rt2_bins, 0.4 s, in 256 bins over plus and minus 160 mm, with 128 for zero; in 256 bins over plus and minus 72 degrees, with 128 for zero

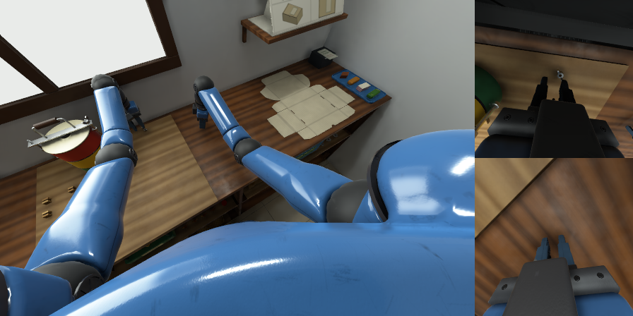R 670 15 37, 6 20 -98, 98 -20 1, 20. L 716 318 58, 0 0 -100, 24 -97 0, 26. Base. Camera 95 -17 653, 48 -13 -87, -25 -97 0

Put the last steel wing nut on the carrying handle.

0 128 128 128 128 128 128 201 134 121 130 128 128 136 184 128 128 128
